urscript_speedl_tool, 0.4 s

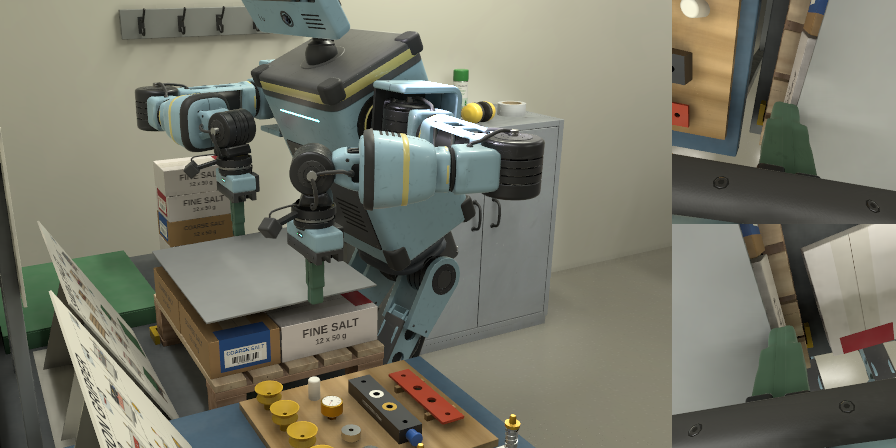R -201 487 1448, 1 100 0, -43 1 90, 0. L -37 487 1114, 0 100 0, -45 0 89, 0. Base. Camera 1453, 0 31 95, 100 1 0

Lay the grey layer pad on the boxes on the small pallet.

speedl(in_tool([-0.002, 0.001, 0.012, 0.00, 0.01, 0.00]), a=5) # right
rq_move(255) # right
speedl(in_tool([-0.002, 0.001, 0.012, 0.00, 0.02, 0.01]), a=5) # left
rq_move(254) # left
set_base([0.000, 0.000, 0.000])
